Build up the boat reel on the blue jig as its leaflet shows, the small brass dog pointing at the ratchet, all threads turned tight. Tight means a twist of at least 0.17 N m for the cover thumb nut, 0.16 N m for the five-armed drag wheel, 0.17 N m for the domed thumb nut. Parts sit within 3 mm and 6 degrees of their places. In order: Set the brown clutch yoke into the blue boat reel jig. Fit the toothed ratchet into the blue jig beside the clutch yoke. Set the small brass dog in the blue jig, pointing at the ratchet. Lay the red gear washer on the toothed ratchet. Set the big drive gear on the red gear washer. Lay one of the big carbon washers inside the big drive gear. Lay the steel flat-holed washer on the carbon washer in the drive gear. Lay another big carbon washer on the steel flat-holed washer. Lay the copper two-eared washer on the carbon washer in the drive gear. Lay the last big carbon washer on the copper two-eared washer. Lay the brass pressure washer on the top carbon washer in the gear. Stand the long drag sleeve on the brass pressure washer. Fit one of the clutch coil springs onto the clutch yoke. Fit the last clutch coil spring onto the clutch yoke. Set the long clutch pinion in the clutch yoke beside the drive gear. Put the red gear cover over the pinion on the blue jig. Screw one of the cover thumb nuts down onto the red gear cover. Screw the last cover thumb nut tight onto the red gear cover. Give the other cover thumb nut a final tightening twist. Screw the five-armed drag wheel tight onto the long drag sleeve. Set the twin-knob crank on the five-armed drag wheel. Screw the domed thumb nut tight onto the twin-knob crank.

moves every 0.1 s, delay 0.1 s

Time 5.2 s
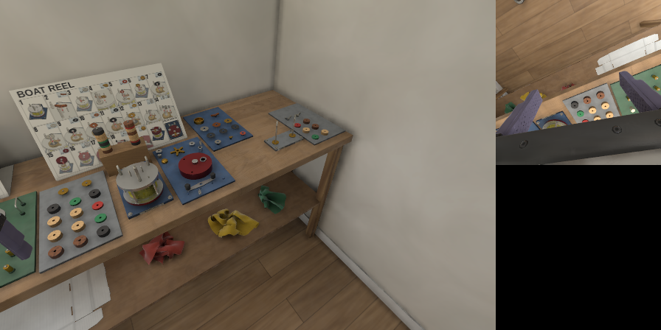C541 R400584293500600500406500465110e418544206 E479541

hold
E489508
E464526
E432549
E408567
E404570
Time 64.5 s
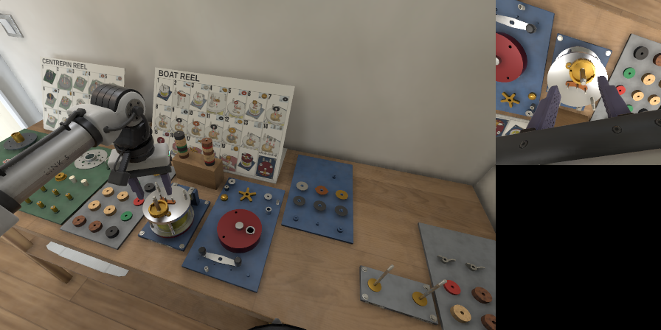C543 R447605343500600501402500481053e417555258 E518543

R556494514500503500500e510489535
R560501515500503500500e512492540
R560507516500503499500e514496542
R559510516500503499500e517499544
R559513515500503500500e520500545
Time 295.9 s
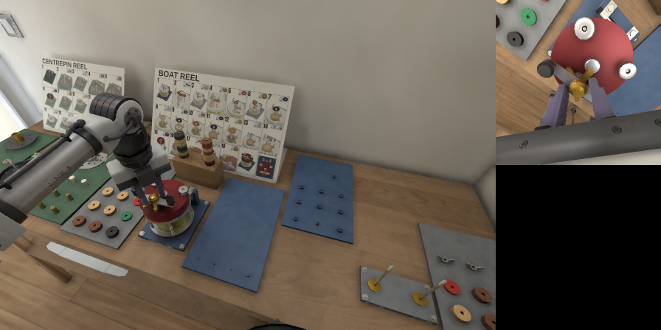C543 R444610342500600500576500565030e416562257 E518543

R500500500500443499500
R500500500500443500500e502488498
R500500500500444500500
R500500500500444500500e503487499
R500500500500443499500
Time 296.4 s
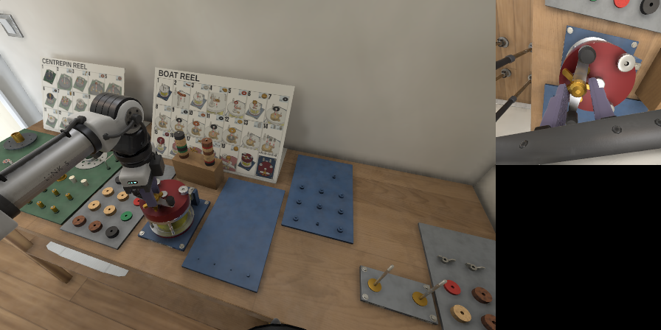C543 R444610342500600500480499598030e417556256 E518543

R500500500500443500500e504485499
R500500500500444500500
R500500500500444500500e505483499
R500500500500443499500
R500499500500443499500e500500500
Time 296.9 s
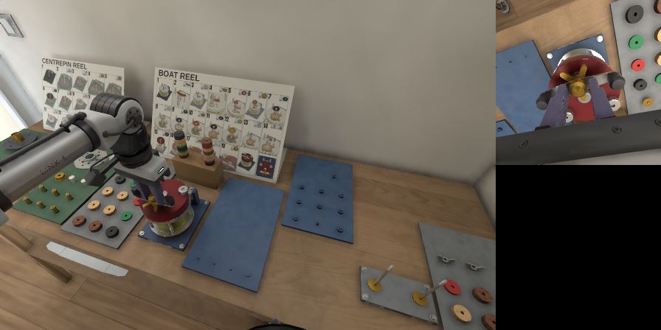C543 R444611342500600500405499531030e419548255 E518543

R500500500500443500500
R500500500500444500500e499503501
R500500500500444500500
R500500500500443499500
R500500500500443499500e499504500
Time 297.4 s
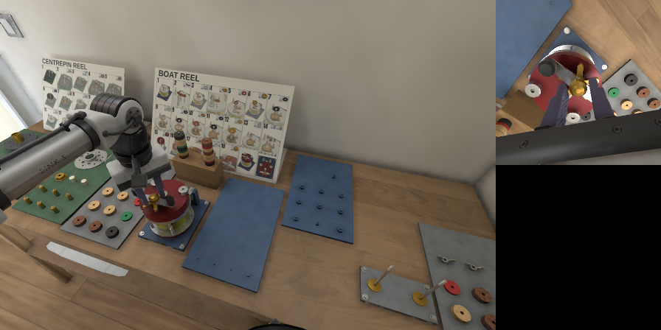C543 R444611342500600501427500432030e419548255 E518543

R500500500500443500500
R500500500499444500500
R500500500499444500500e499502501
R500500500500447500500
R500500500500467500500
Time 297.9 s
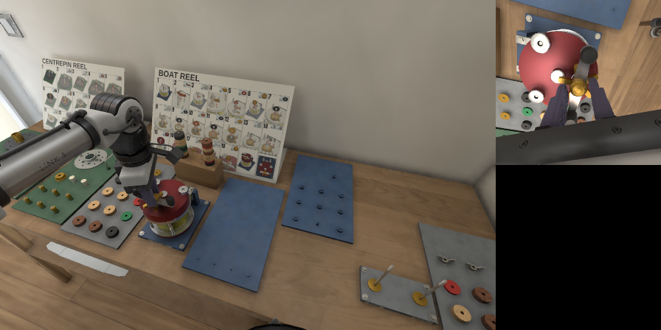C543 R443610342500600500523500403030e419547255 E518543

R500500500500488500500
hold
hold
R500500500500500500470
hold
hold
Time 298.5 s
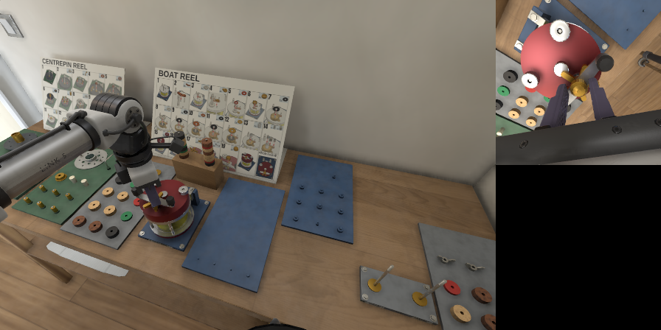C543 R444611342500600500551500414030e419547255 E518543

hold
hold
hold
R499500500500504500500
R499500500500524500500
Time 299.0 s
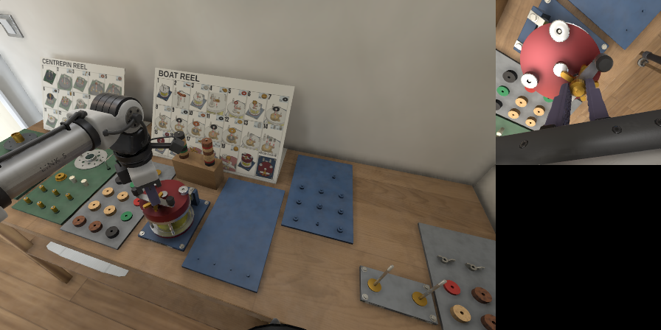C543 R444611342500600500551500414021e419547255 E518543

R500500500501545500500e496514500
R500500500501554500500
R500500500500556500500e496515501
R500500500500557500500e497512501
R499500500500557500500
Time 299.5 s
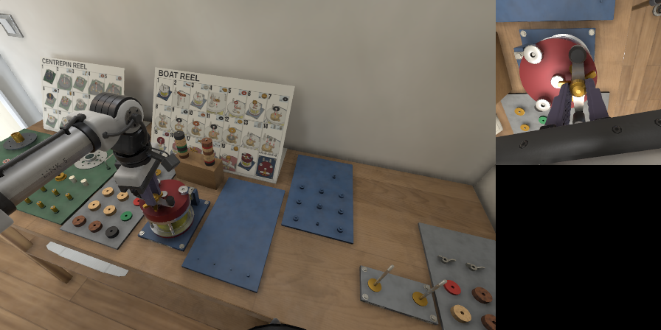C543 R444610342500600500478500403021e418554256 E518543

R499500500500557500500e497512500
R499500500500557500500
R499500500500556500500e498511501
R499500500500556500500
R499500500500557500500e498509499
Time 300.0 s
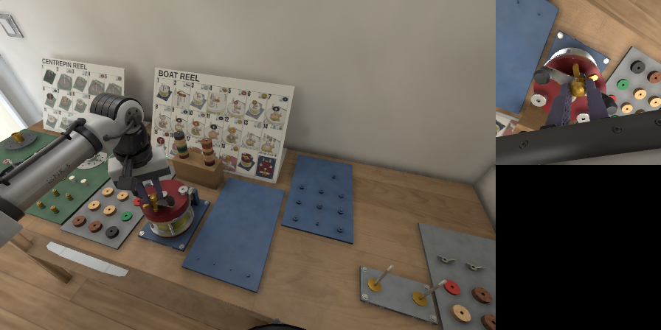C543 R444611342500600500404500472021e416560257 E518543

R499500500500557500500
R499500500500557500500e499508501
R499500500500556500500
R499500500500556500500e499508500
R499500500500557500500
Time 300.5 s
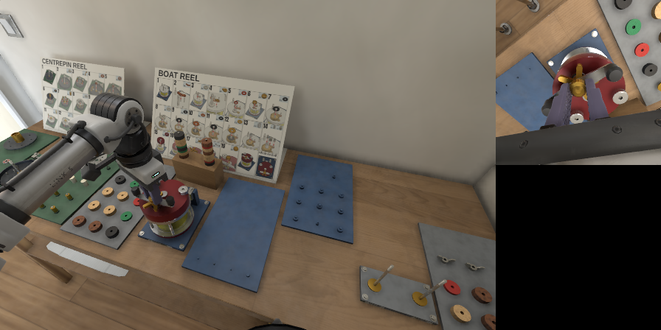C543 R444611342500600500429500570021e416565258 E518543

R499500500500557500500e500495497
R499500500500557500500e501489498
R499500500500557500500e500496498
R499500500500557500500
R499500500500558500500e499508500
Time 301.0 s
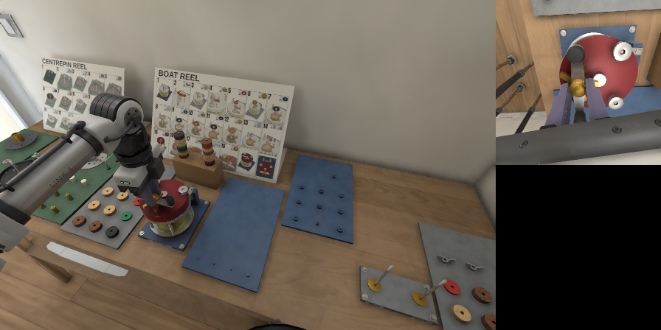C543 R444611342500600500525500597021e416565257 E518543

R500500500500554500500
R500500500500535500500
R500500499500514500500
hold
hold
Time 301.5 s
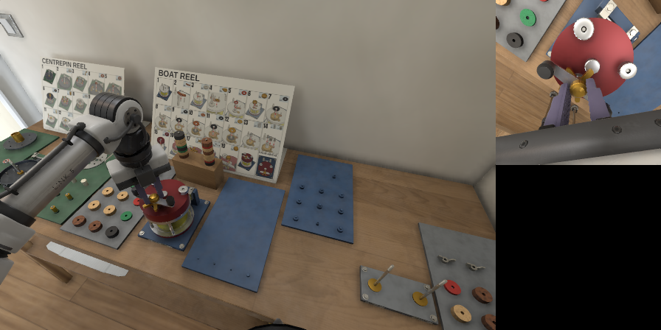C543 R444610343500600500583500556023e415569258 E518543

R500500500500513500500e501483496
R500500500500526500500e501483496
R500500500500531500500
R500500500500530500500e500502501
R500500500500519500500
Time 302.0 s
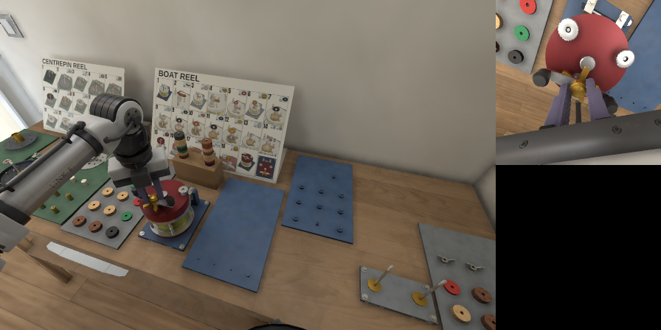C543 R444611343500600501596500528022e415565257 E518543

R500500500
hold
hold
R500500500500501500518
hold
hold
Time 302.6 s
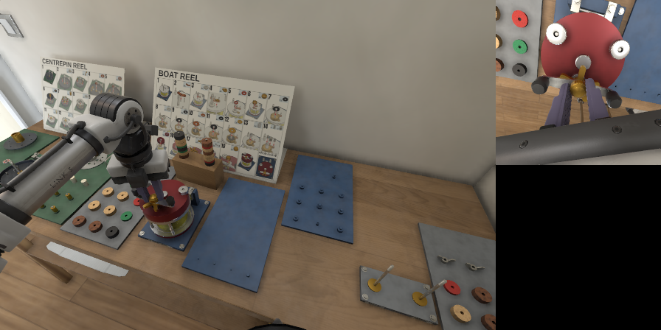C543 R444611343500600501599500512021e416565258 E518543

hold
hold
hold
R500497500
R500492499
R499483497
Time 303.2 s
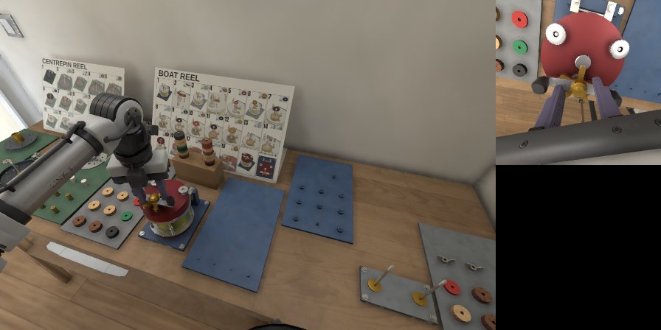C543 R444610343500600501599500512039e416565258 E518543

R497473493
R495464486e502479487
R493459477e506463476
R491461473e507465471
R491468473e505480473
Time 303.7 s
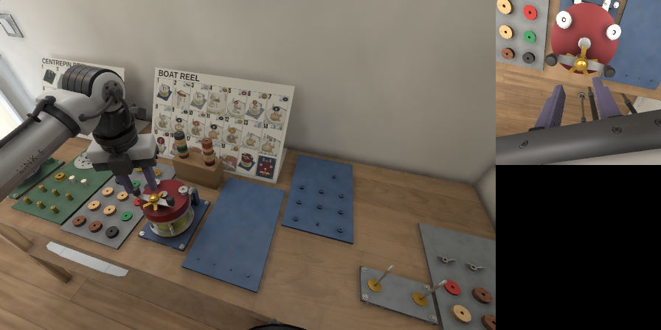C543 R441595337500600501599500512039e417555251 E518543

R493479477e502493478
R495489484e501497486
R497495492
R499499497
hold
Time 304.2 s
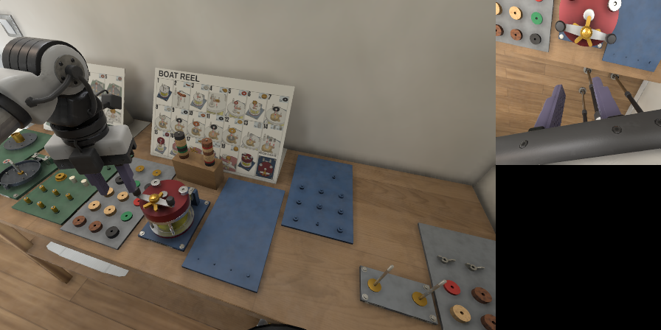C543 R438584327500600501599500512039e418550241 E518543

R500500500
hold
hold
hold
hold
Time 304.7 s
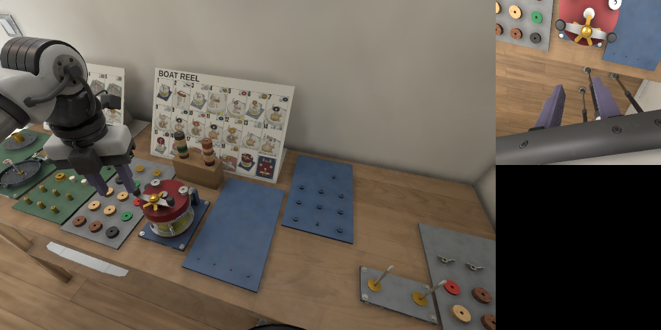C543 R438584326500600500599500512039e418550241 E518543

hold
hold
hold
hold
hold
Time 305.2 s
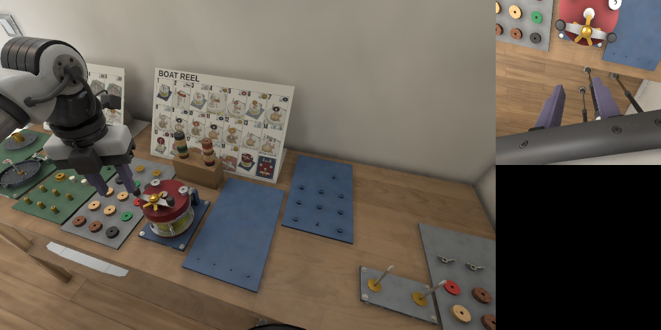C543 R438584326500600500599500512039e418550241 E518543

done
